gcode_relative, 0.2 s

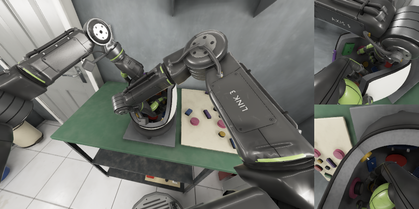R 473 -154 159, 39 -92 4, 4 -3 -100, 25, tips 15 19 124, 15 74 125, 6 43 74, -10 40 66, -22 40 59. L 529 -19 248, 42 1 -91, 46 86 23, 26, tips 7 -22 123, 22 -63 125, 0 -63 126, -10 -43 56, -22 -41 51. Base. Camera 105 -19 510, 71 -18 -68, -24 -97 0

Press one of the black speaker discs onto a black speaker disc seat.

T1 G91 G1 X0.0 Y0.0 Z0.0 A0.0 B0.0 C0.0 S7.3
T1 M100 (thumb) 0.0 10.0 0.0
T1 M100 (index) 0.1 -11.8 0.0
T2 G91 G1 X0.0 Y0.0 Z0.0 A0.0 B0.0 C0.0 S11.1
T2 M100 (index) -0.9 1.2 -0.2
T2 M100 (middle) 0.0 -2.8 1.8
